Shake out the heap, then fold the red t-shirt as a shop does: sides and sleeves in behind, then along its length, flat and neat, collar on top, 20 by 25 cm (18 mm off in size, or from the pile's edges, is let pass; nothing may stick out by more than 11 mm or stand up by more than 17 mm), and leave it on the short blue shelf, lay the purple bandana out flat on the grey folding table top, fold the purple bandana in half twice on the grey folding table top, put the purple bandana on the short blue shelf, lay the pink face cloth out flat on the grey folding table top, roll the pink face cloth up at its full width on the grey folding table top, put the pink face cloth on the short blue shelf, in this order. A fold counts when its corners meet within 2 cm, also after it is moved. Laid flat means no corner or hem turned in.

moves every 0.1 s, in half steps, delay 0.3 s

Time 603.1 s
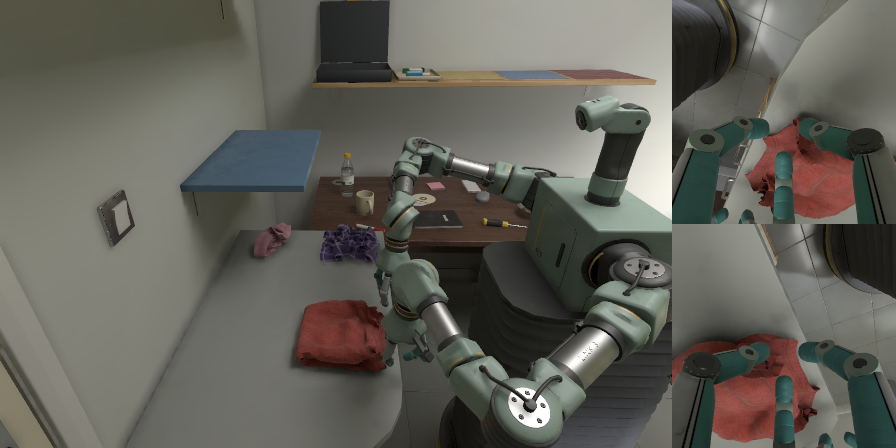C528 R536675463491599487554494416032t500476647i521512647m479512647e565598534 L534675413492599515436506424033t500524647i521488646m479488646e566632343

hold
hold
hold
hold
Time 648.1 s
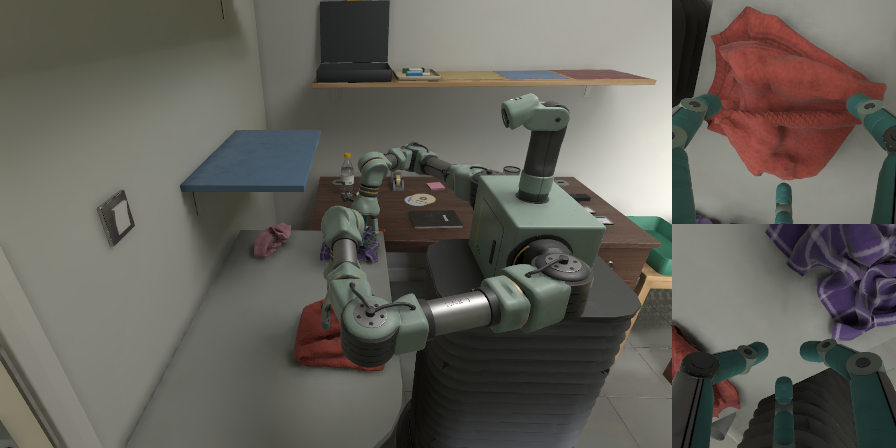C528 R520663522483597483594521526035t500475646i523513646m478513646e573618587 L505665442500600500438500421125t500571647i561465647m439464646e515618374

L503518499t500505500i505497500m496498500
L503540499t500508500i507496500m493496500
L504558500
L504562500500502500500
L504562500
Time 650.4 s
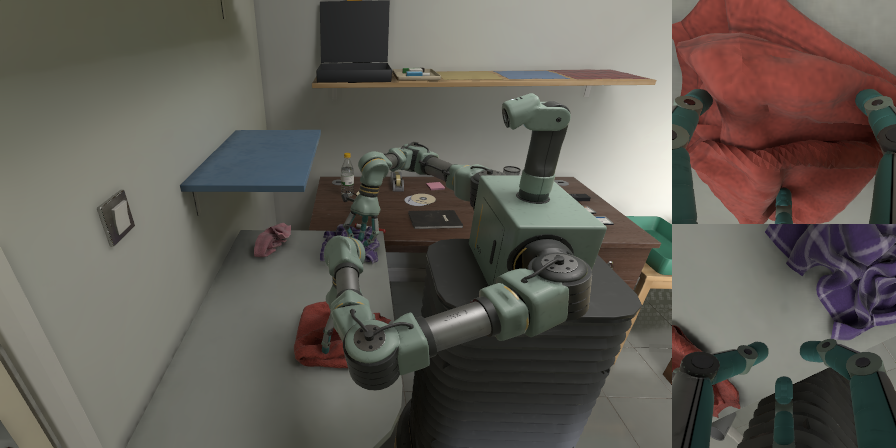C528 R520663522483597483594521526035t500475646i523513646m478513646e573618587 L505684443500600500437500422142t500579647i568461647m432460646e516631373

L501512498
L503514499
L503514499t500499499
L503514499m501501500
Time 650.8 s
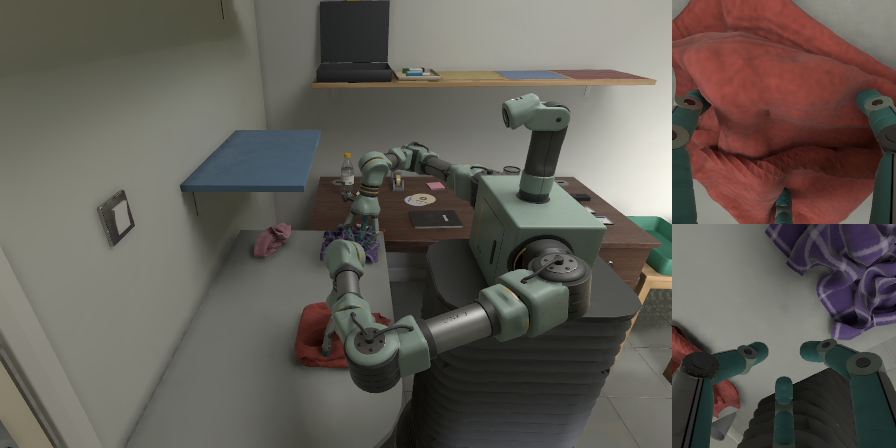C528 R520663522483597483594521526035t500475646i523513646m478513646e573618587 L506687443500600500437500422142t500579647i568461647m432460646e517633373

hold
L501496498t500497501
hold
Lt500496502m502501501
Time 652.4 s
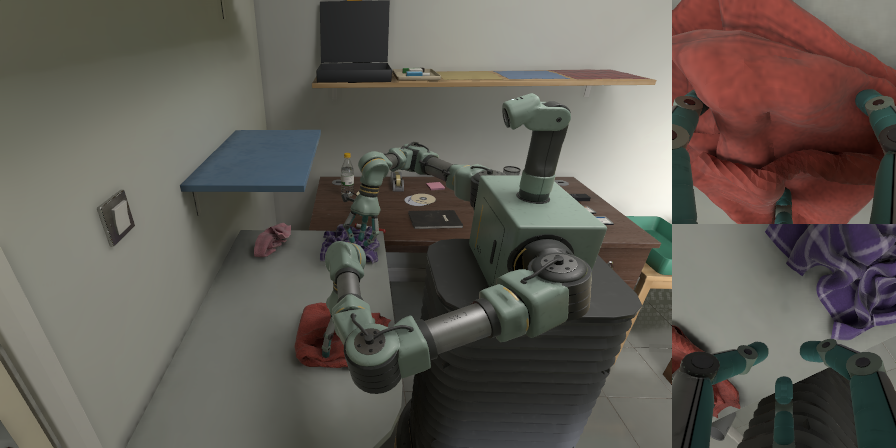C528 R520663522483597483594521526035t500475646i523513646m478513646e573618587 L505688443499600500437499422141t500579647i568461647m432460647e517634373

L481504497501534498500
L479502497501536498500
L480502496501536498500m501499500
L480502498501536498500t500501500
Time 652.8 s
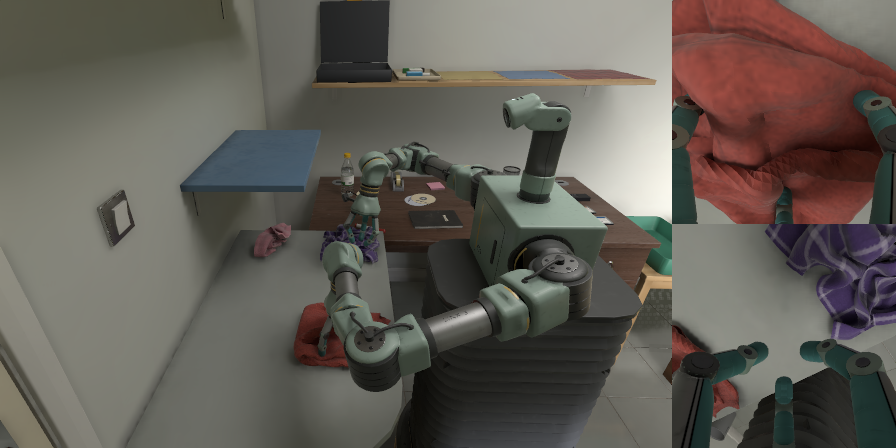C528 R520663522483597483594521526035t500475646i523513646m478513646e573618587 L504688442499600500431499428140t500577647i568461647m432462647e517632373

L480504498501536498500
L480502498499536497500t500502499m501499500
L481502497499536497500t500502499
L481502497500536500500t500503499m501499500
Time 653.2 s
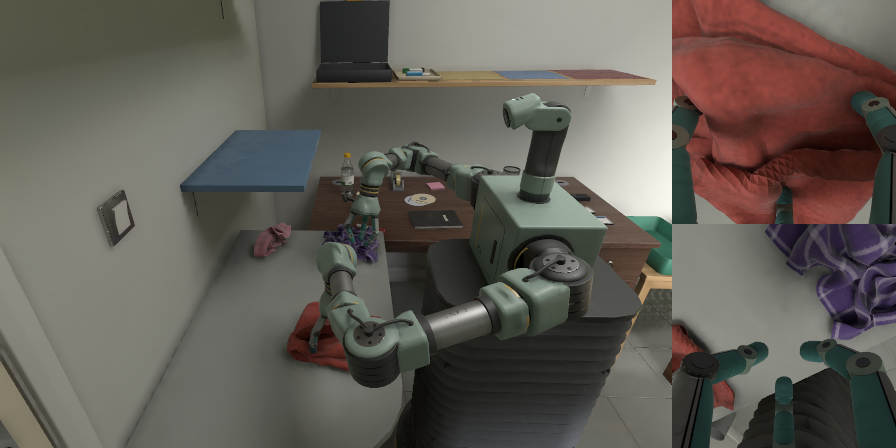C528 R520663522483597483594521526035t500475646i523513646m478513646e573618587 L500688442499600500417499444138t500575648i568461647m432462647e516630374

L481502497501536498500
L481502497500536500500m502499500
L481502497499536497500t500502500
L480502498500536500500
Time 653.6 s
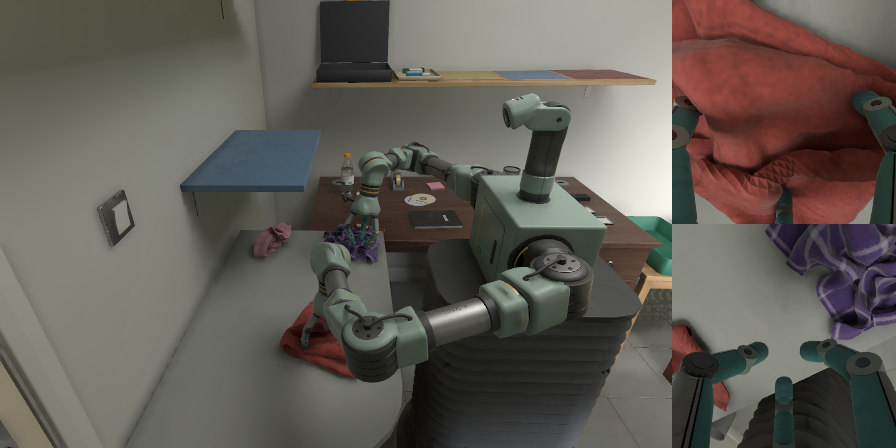C528 R520663522483597483594521526035t500475646i523513646m478513646e573618587 L497688442500600499409500459140t500576647i568461647m432461647e516628374

L479502497501536498500t500502500
L479504497500536500500t500502499m502500501
L481504497499536497500
L481502497498536499500m503500501
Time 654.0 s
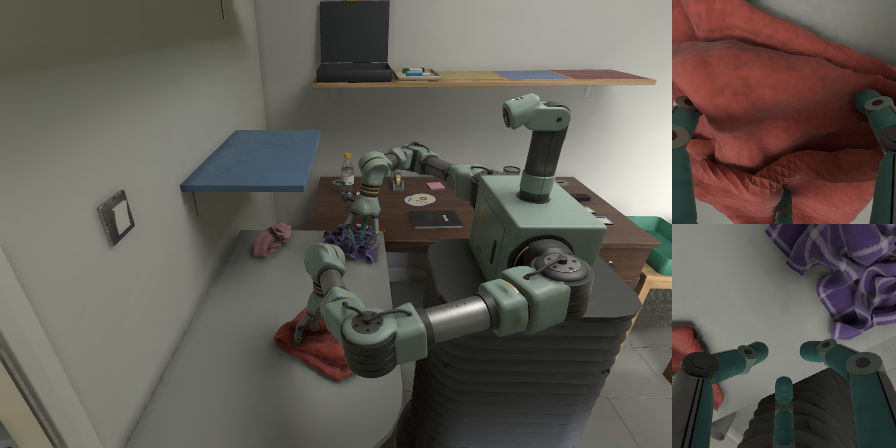C528 R520663522483597483594521526035t500475646i523513646m478513646e573618587 L493688442500600500402500480141t500578647i568461647m432460646e515626375

L481502497499536497500
L480502496501536498500m503501502
L480502496501536498500
L480504496500536500500
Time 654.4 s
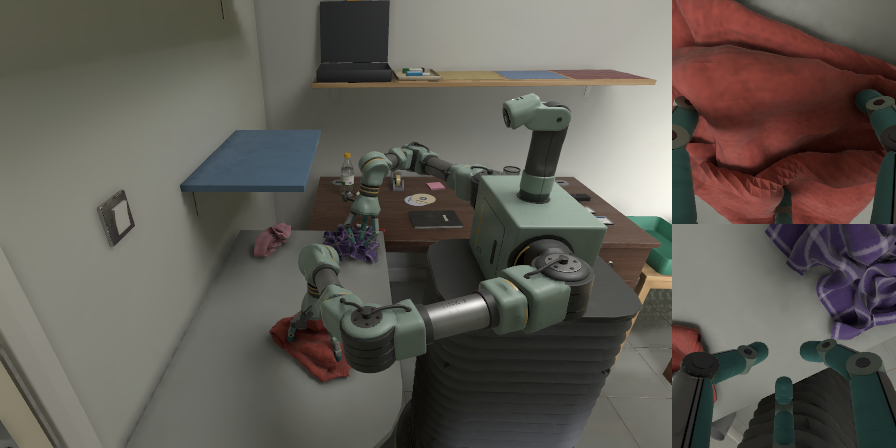C528 R520663522483597483594521526035t500475646i523513646m478513646e573618587 L490688442500600500400500500142t500578646i568461647m431460646e515624376

L480504498498536499500t500502500m504501501
L480504498498536499500
L480502498498536499500
L481504497498536499500
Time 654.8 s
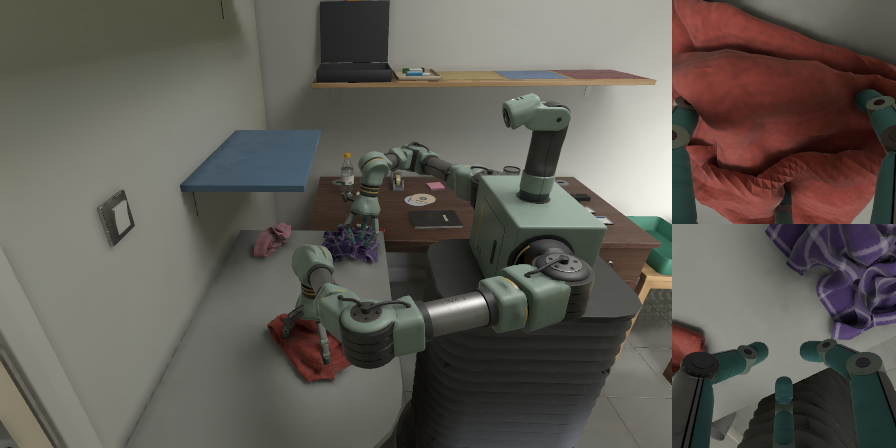C528 R520663522483597483594521526035t500475646i523513646m478513646e573618587 L486688441500600500402500520141t500578646i568461647m432460647e514622377

L481504497498536499500m503501501
L481504497499536497500
L481504497499536497500
L481504497498534499500
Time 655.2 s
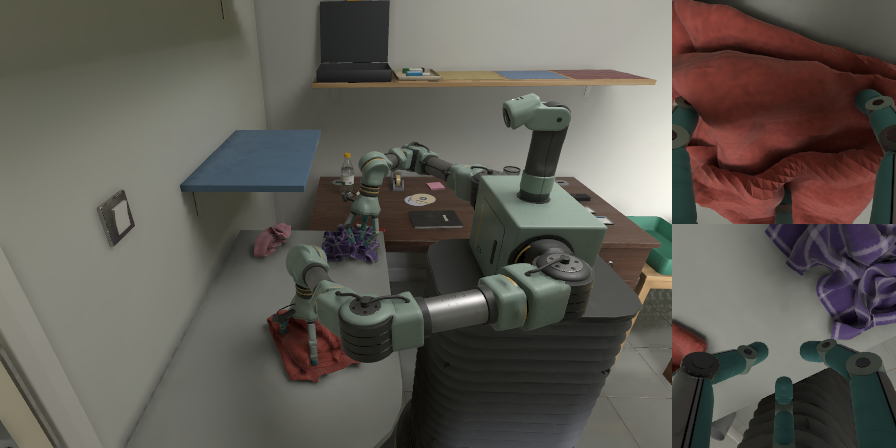C528 R520663522483597483594521526035t500475646i523513646m478513646e573618587 L482688441499600500408499539141t500578647i568461647m432461647e514620378

L486504497498528499500
L489504499498520499500m503500500
L495504497498512499500
L498504499m503500500
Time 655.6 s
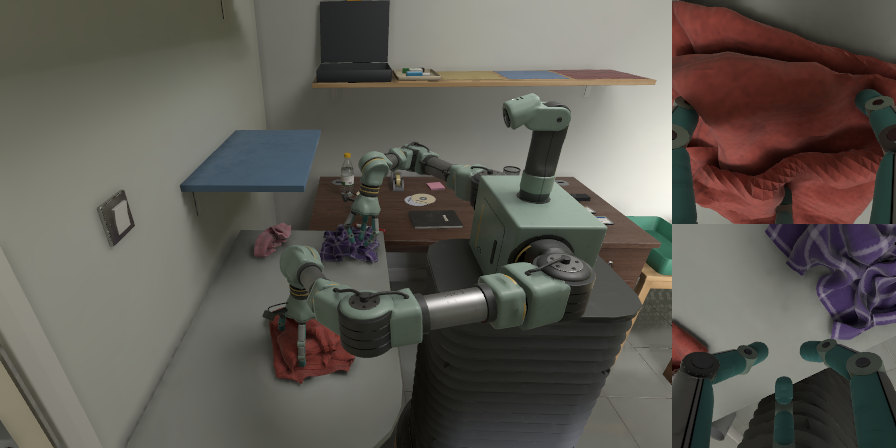C528 R520663522483597483594521526035t500475646i523513646m478513646e573618587 L479688441500600500417500556141t500578647i568461647m432461647e514619380

hold
hold
hold
Lm502499501
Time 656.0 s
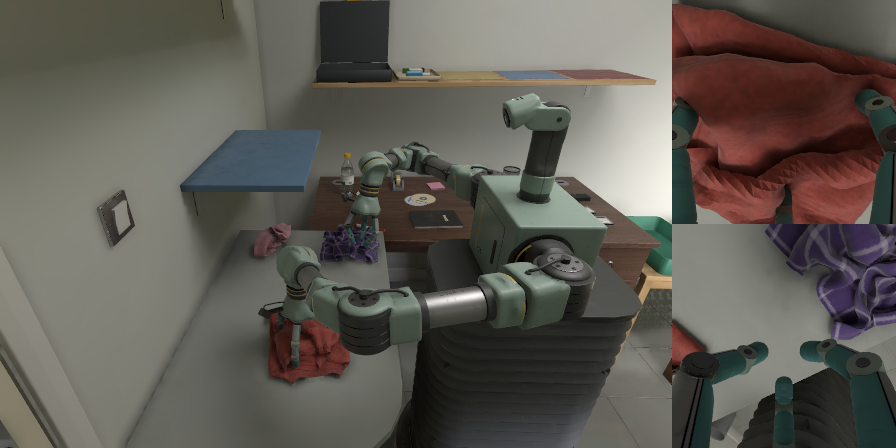C528 R520663522483597483594521526035t500475646i523513646m478513646e573618587 L477688441499600500422499562140t500578647i568461647m433461646e513619380

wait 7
L503502499
L501502498498506499500
L498502499498510499500t500503499
L495502497498518499500
L492502498496526498500
L490502497496532498500
L489502499498534499500
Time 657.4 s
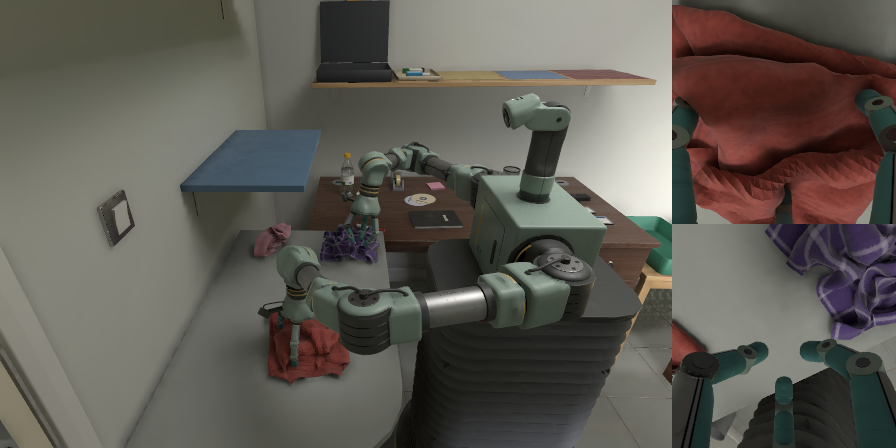C528 R520663522483597483594521526035t500475646i523513646m478513646e573618587 L477688441499600500423499564141t500578647i568461647m432461647e513618380

L489502499498534499500t500501500
L489504499498534499500m501499501
L489502499498534499500
L489502499498536499500
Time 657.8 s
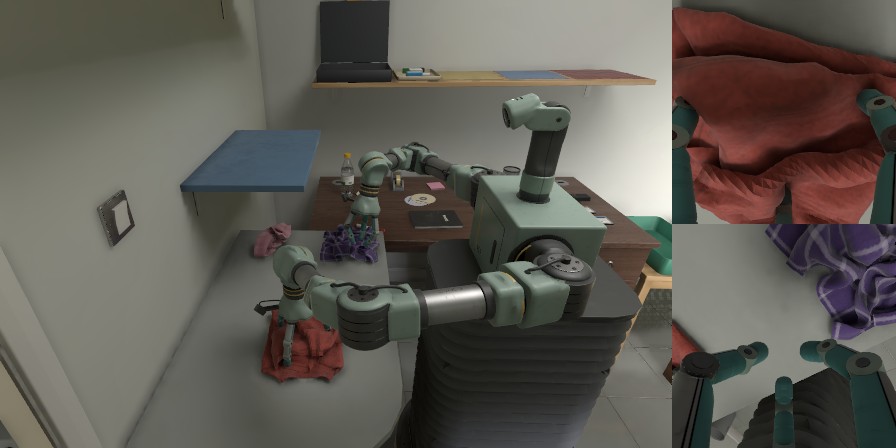C528 R520663522483597483594521526035t500475646i523513646m478513646e573618587 L475688440499600500434500575141t500579646i568461647m433461647e513617382

L489502499498536499500t500501500
L489504499498536499500
L489504499498534499500m503500500
L489502499498534499500t500500499
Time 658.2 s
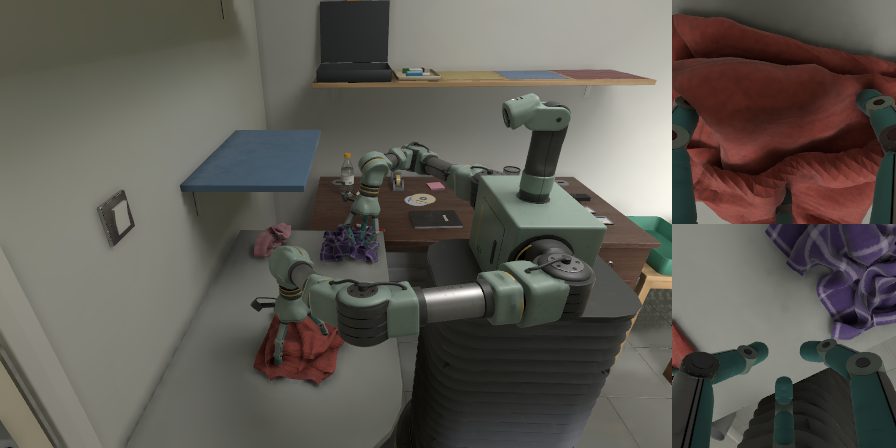C528 R520663522483597483594521526035t500475646i523513646m478513646e573618587 L473688440499600500446500584142t500579646i568461647m432461647e513617383

L489502499498536499500
L489502499498536499500m502499500
L489502499498536499500
L490502497497534501500t500500501
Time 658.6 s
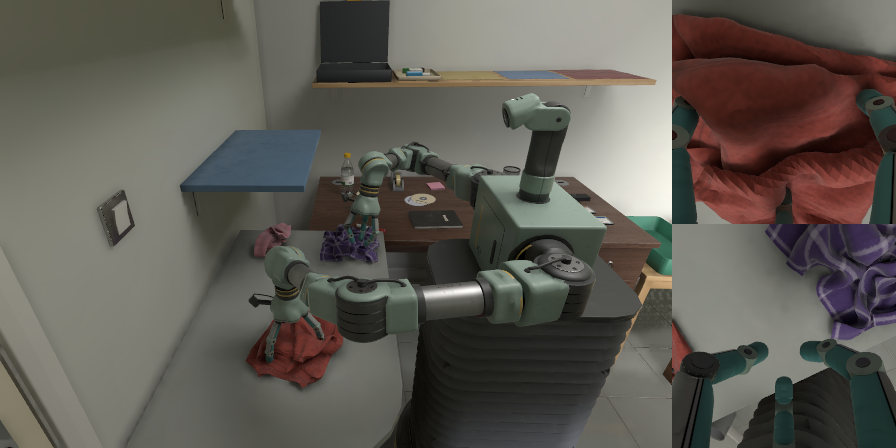C528 R520663522483597483594521526035t500475646i523513646m478513646e573618587 L471688440499600500463500593141t500579647i568461647m432461647e513616385

L490502497497534501500
L490504497497534501500
L490504497498536499500t500499501m501499500
L490504497498536499500
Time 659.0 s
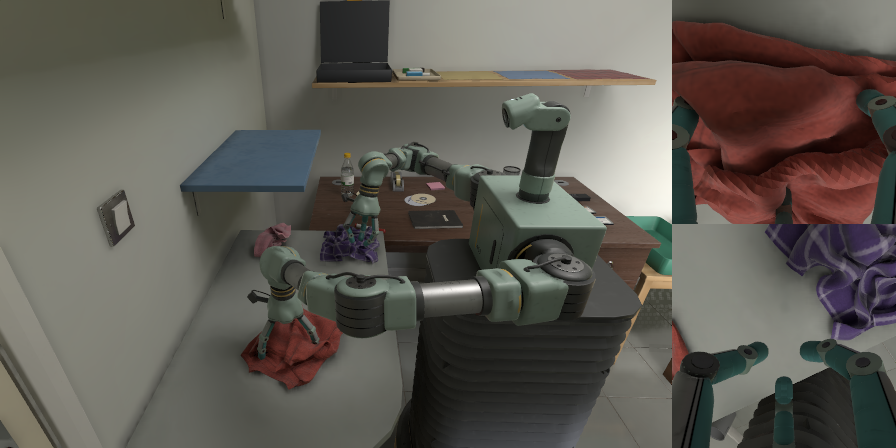C528 R520663522483597483594521526035t500475646i523513646m478513646e573618587 L468688440500600500484500599141t500579646i568461647m433461647e512615387

L490504497498536499500
L489504499497536501500t500498501
L490502497497536501500
L490504497497536501500t500497501
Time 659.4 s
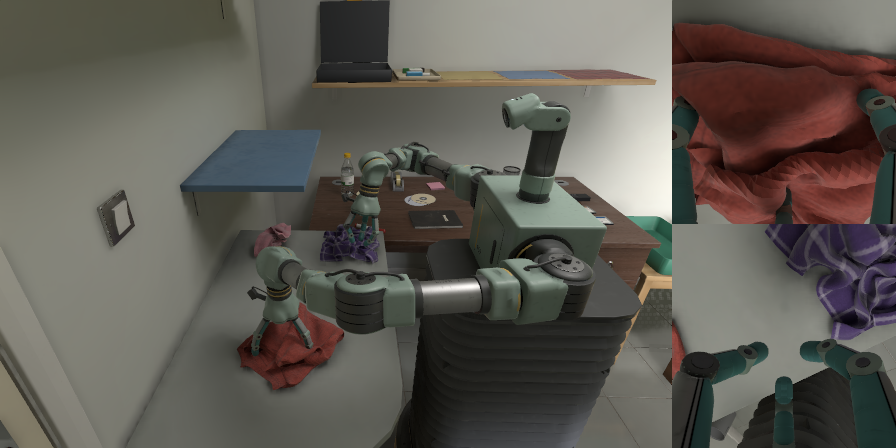C528 R520663522483597483594521526035t500475646i523513646m478513646e573618587 L466688440500600500503500600142t500580646i568461647m433461646e512615388

L490504497497534501500
L489504496497534501500
L489502496497534501500
L489504494497536501500t500496501
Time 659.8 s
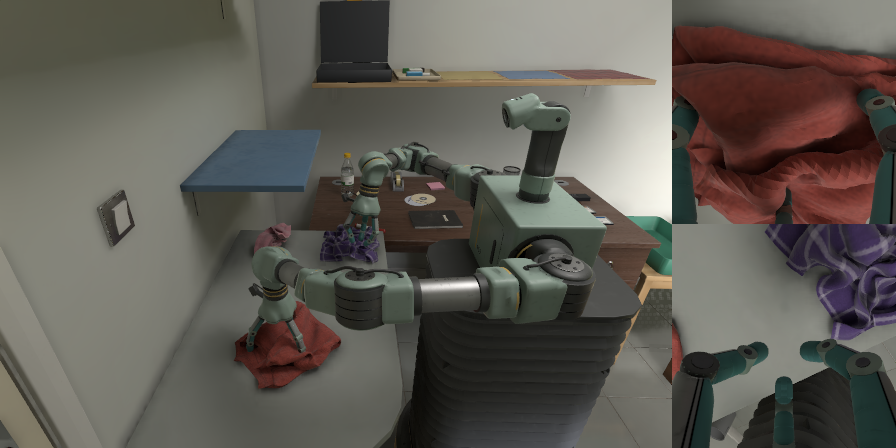C528 R520663522483597483594521526035t500475646i523513646m478513646e573618587 L463688440499600500522500598142t500580647i568461647m432461646e512615390

L489504494497536501500
L489504494497536501500m501498501
L489502496497536501500t500496501
L489502496497534501500
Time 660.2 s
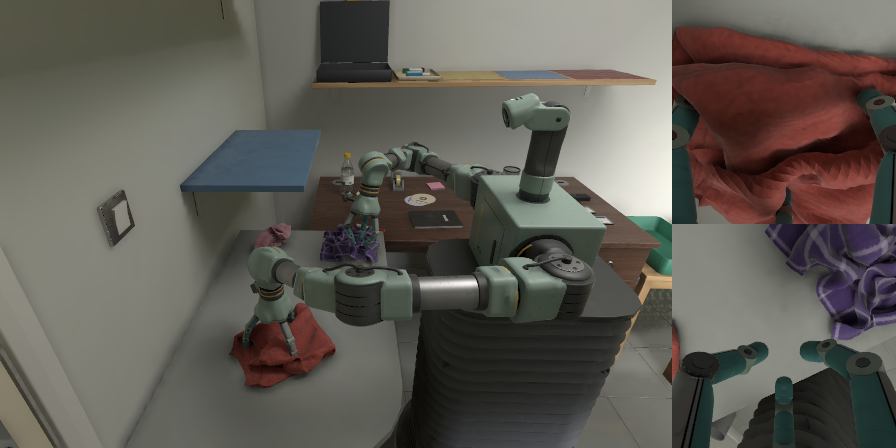C528 R520663522483597483594521526035t500475646i523513646m478513646e573618587 L461688440500600500540500592141t500580646i568461647m432461646e512615393

L491504495497530501500t500496501
L492504493497526501500t500496501
Lm502499500
L498504495498510504500
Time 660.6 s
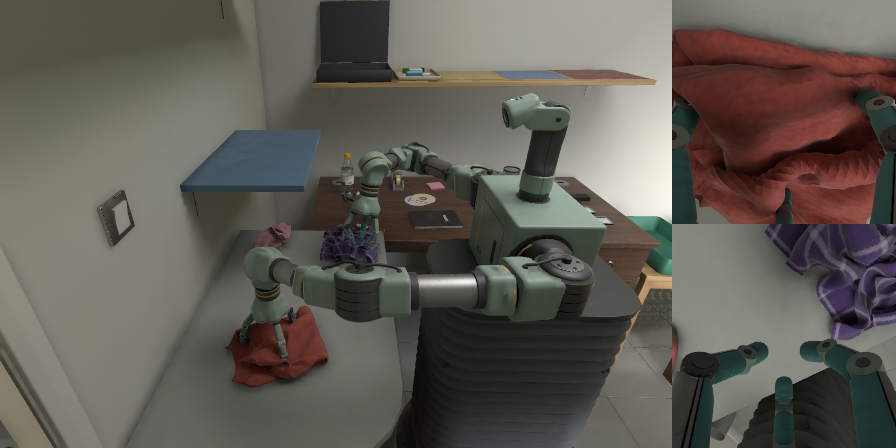C528 R520663522483597483594521526035t500475646i523513646m478513646e573618587 L459688440500600500557500582142t500579646i568461647m432461647e512615395

hold
L502504496498504504500m501499499
hold
hold
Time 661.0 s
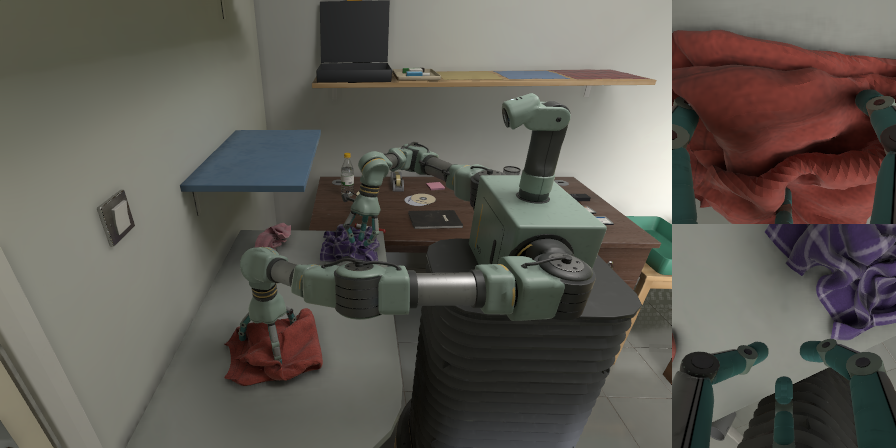C528 R520663522483597483594521526035t500475646i523513646m478513646e573618587 L457688440500600500565500576141t500579646i568461647m432461647e512615397

hold
Lt500495502
Lm502499501
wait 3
Lm502500501
hold
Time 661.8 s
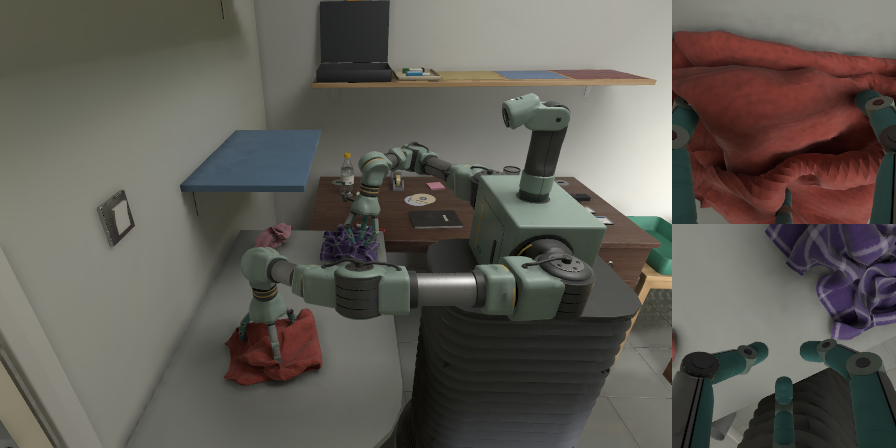C528 R520663522483597483594521526035t500475646i523513646m478513646e573618587 L457688440500600500565500576141t500578647i568461647m432461647e512615397

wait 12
Lm502500500
hold
hold
hold
hold
hold
hold
hold
Lm502500501
hold
hold
hold
hold
hold
hold
hold
hold
L500502496497506501500
L500504496497512501500
L500504496497520501500
L500504496498524504500t500495501
L501502494498526504500m501499500
L501504494498526504500
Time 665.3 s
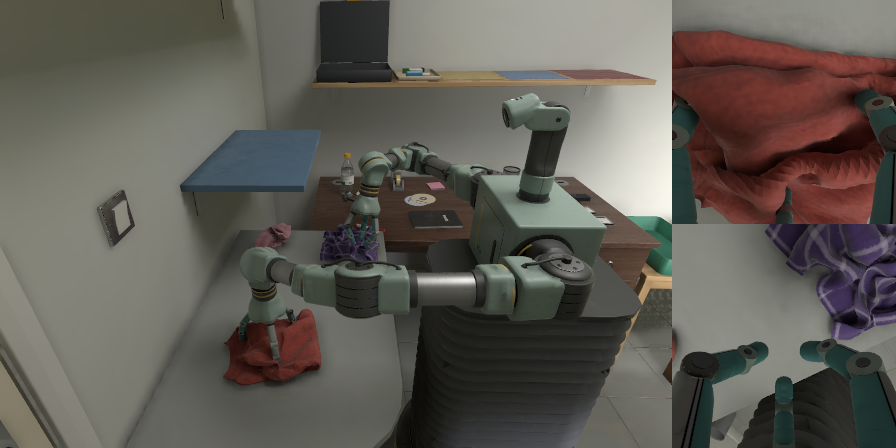C528 R520663522483597483594521526035t500475646i523513646m478513646e573618587 L457688440500600500567500574141t500578647i568461647m433461647e512615397

L499504493497526501500
L498502495497526501500t500497501
L500502496497522501500t500498501
L500502496498516504500
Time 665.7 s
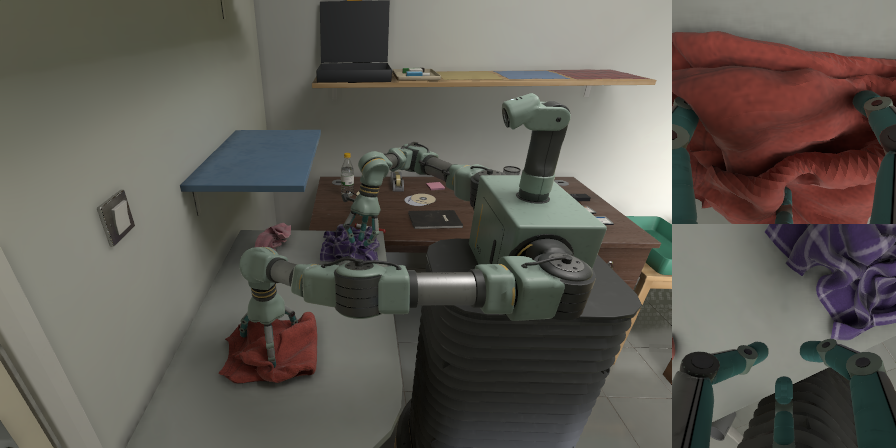C528 R520663522483597483594521526035t500475646i523513646m478513646e573618587 L457688440500600500577500564139t500577647i568461647m433461647e512615397

L503504495498510504500
Lt500498501
Lt500499501
hold
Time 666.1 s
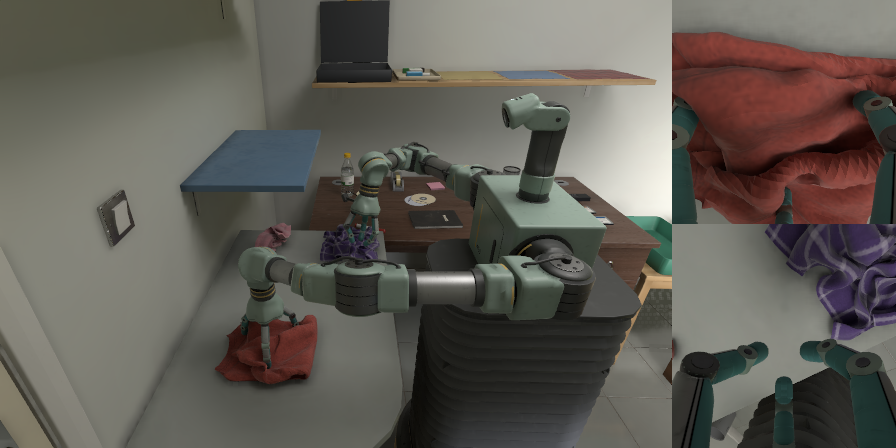C528 R520663522483597483594521526035t500475646i523513646m478513646e573618587 L456688440500600500583500556140t500577647i568461647m433461647e512615398

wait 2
L505488496m500498500
L505468496498500504500t500499500
L507440495499494506500
L510422494502488508500m500500499
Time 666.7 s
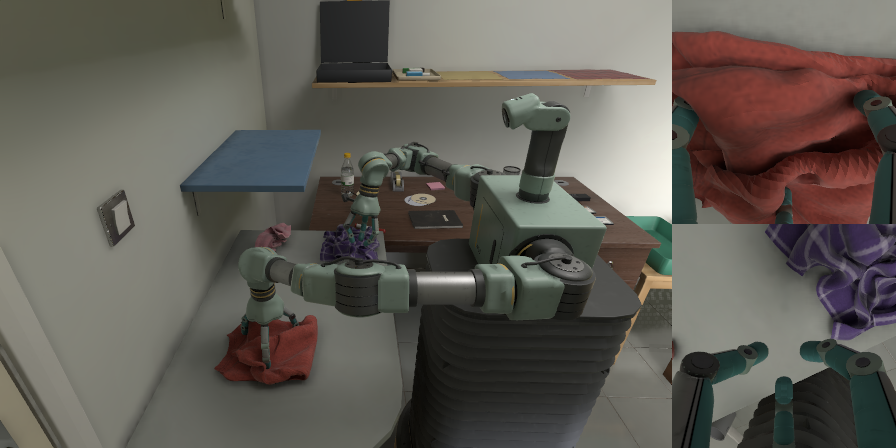C528 R520663522483597483594521526035t500475646i523513646m478513646e573618587 L456688440500600500584500555140t500577647i568461647m433461647e512615398

L511428492505478507500t500501500m500501500
L510446490508470502500t500502499
L507466488510462499500
L506472485511460497500
